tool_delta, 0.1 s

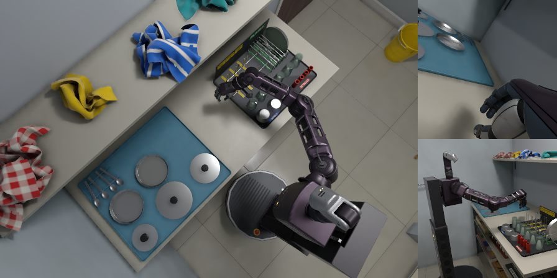R 72 1163 460, -15 98 -15, -98 -17 -12, 18, tips 13 24 104, 18 54 106, 4 55 106, -10 55 102, -23 57 92. Base. Camera 1290, 0 98 21, 100 0 0

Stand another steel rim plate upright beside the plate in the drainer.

R500501501500500500501t500499500m500500499r500500500l499500500 B504502536
